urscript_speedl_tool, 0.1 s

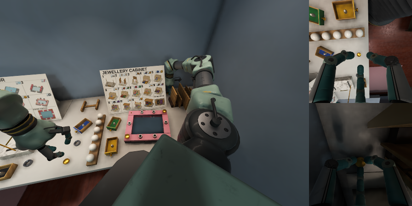R 114 563 684, 1 100 -3, -37 -2 -93, 21, tips 0 -19 145, 16 9 144, -15 8 144. L -361 401 154, 0 100 0, 58 0 -82, 35, tips 0 25 147, 23 -13 146, -22 -13 146. Base. Head -55 45. Camera 1385, 0 71 70, 100 0 0

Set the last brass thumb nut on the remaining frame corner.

speedl(in_tool([0.009, 0.007, -0.121, 0.00, 0.00, 0.00]), a=5) # right
rq_move(244) # right
set_thumb([0.000, 0.000, 0.000]) # right
set_index([0.000, 0.000, 0.000]) # right
set_middle([0.012, 0.006, 0.004]) # right
speedl(in_tool([-0.033, -0.028, 0.044, -0.02, -0.01, -0.68]), a=5) # left
rq_move(193) # left
set_thumb([0.000, 0.000, 0.000]) # left
set_index([0.000, 0.000, 0.000]) # left
set_middle([0.000, 0.000, 0.000]) # left
set_base([0.000, 0.000, 0.00])
set_head([0.00, 0.00])
